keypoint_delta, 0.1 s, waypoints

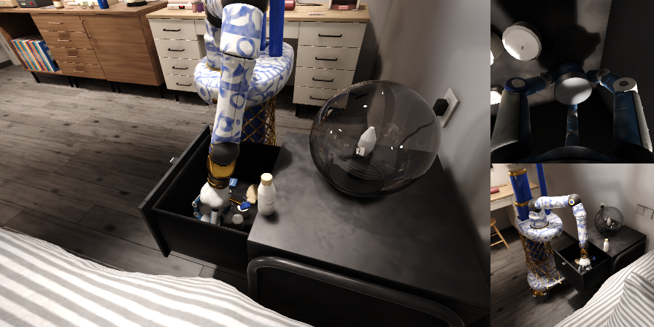R -132 612 430, -25 95 -17, -78 -30 -55, 51, tips 0 -33 146, 29 16 146, -30 18 146. Camera 668, -3 66 75, 100 5 0

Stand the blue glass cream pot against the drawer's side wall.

R501500495491495488525505492t500514495i484493494m517490494
